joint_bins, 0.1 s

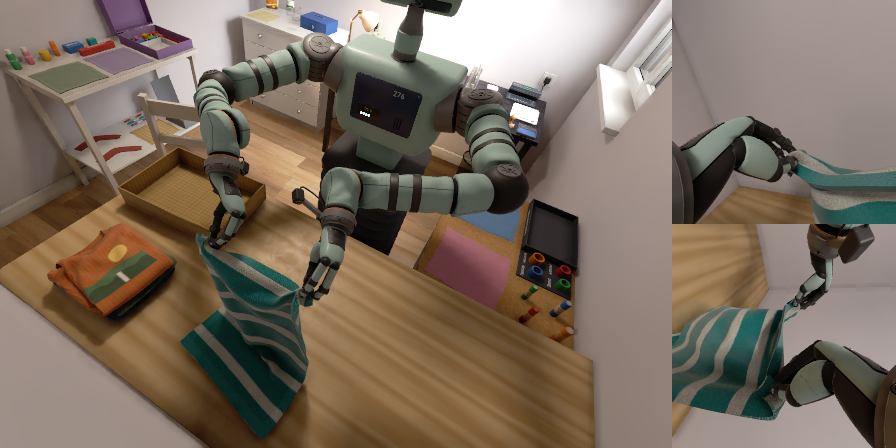R joints 71 44 -51 87 72 -55 -11, 638 -88 317, 68 -10 -73, 30 94 15, 1, tips 12 35 104, 15 49 105, 3 47 104. L joints 87 41 -81 93 50 -103 159, 637 110 318, 68 -7 -73, -61 -61 -51, 0, tips 16 -37 103, 22 -49 105, 4 -45 104. Torso joints 384. Base. Camera 875 227 794, -62 -23 -75, -48 87 12

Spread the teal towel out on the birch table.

125 131 128 134 134 127 129 0 128 128 128 128 128 128 128 128 128 121 127 136 135 132 115 128 0 128 128 128 128 128 128 128 128 128 126 128 128 128
